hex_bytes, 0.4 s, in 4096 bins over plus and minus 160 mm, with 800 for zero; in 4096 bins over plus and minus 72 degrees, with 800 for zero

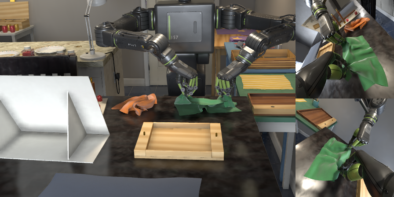R 131 483 1330, 1 100 0, 99 -1 -15, 0, tips 14 38 124, 24 46 124, 5 47 123, -10 42 56, -22 42 51. L 281 492 1316, 1 100 -1, 98 -1 20, 0, tips 19 -53 120, 23 -64 124, 4 -33 117, -10 -43 56, -22 -42 51. Base. Camera 1482, -2 35 94, 100 4 0

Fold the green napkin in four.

8087F67D08017FF80CFFF80080080080080080080080080080080080080080080080880B79F8037FE80FFFF800800800800800800800800800800800800800800800800800800
